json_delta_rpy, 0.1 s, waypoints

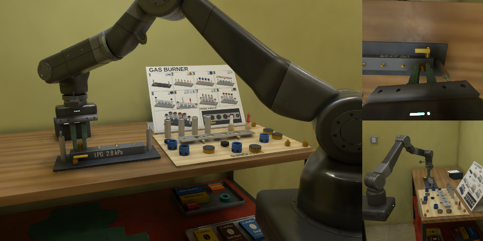R 398 597 59, 0 0 -100, -36 93 0, 15. Base. Camera -409 337 325, 97 -6 -24, -6 -100 -1

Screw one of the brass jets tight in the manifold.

{"arm": {"position": {"x": -0.4, "y": -0.6, "z": -1.0}, "rotation": {"roll": -0.1, "pitch": 0.0, "yaw": -27.8}, "grip": 0.08}, "base": {"forward": 0.0, "left": -0.1, "turn_left": 0.0}}
